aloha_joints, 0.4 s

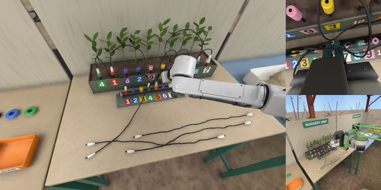R joints 53 73 -105 104 38 -63 66, 961 -41 82, 57 -1 -82, -1 -100 0, 11. Torso joints 459. Base. Head -12 50. Camera 518 179 536, 63 -13 -77, -21 -98 0
[0.917, 1.276, -1.834, 1.811, 0.655, -1.098, 1.160, 0.12, 0.459, 0.000, 0.000, 0.000, -0.209, 0.872]

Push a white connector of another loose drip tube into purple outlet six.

[0.926, 1.278, -1.827, 1.855, 0.651, -1.132, 1.177, 0.00, 0.459, 0.000, 0.000, 0.000, -0.208, 0.872]
